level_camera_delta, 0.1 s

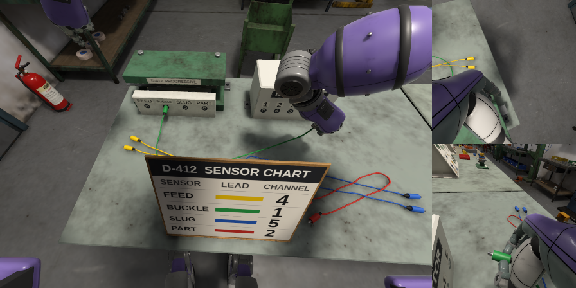R 298 390 302, 25 91 33, 78 1 -62, 3, tips 18 34 106, 18 58 108, 6 46 62, -10 44 55. L -314 168 443, -31 51 80, 13 -81 57, 72, tips 15 12 123, 15 -106 124, 6 -43 74, -10 -40 66. Base. Head 0 59. Camera 488, 0 86 51, 100 0 0

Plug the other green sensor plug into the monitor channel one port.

R499499499500500500498t501507496i502491495m500500500r500500500 L499500499500500500500t500500500i500500500m500500500r500500500 B507481482
